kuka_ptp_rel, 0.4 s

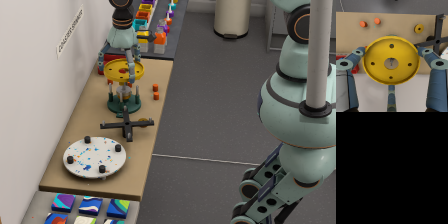R joints -13 32 96 -2 45 -57, 503 118 938, 1 1 -100, 33 94 1, 121, tips 0 -71 148, 59 32 147, -59 32 147. Torso joints 291. Base. Camera -41 1542 1840, 22 -79 -57, -96 -28 2

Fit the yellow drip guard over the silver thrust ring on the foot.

PTP_REL {A1 -0.04, A2 2.75, A3 0.15, A4 -0.09, A5 -2.91, A6 0.16}
GRIP(106.4)
SET_middle({middle_x -0.6, middle_y -1.0, middle_z -0.3})
